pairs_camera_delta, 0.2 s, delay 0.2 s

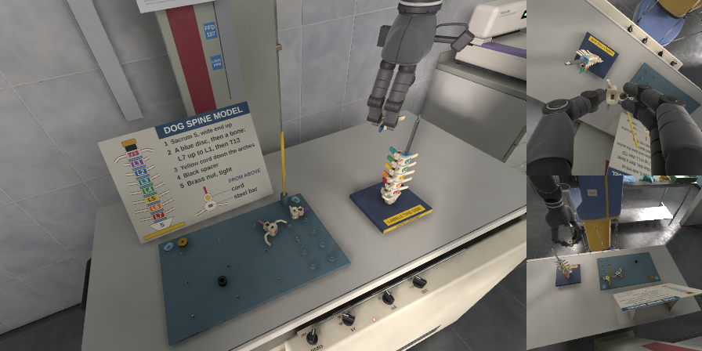R 254 -126 524, 8 74 67, -62 57 -55, 25, tips 0 -24 176, 15 24 177, -15 23 177. Base. Camera 616, -9 -74 -67

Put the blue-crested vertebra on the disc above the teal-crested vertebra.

position x=+32 y=-31 z=-3 rotation rx=+2.7 ry=+24.9 rz=+22.4 grip=-15 thumb thumb_x=+0 thumb_y=+6 thumb_z=-2 index index_x=+0 index_y=-5 index_z=-1 middle middle_x=+0 middle_y=-4 middle_z=-1 | base forward=+0 left=+0 turn_left=+0.0
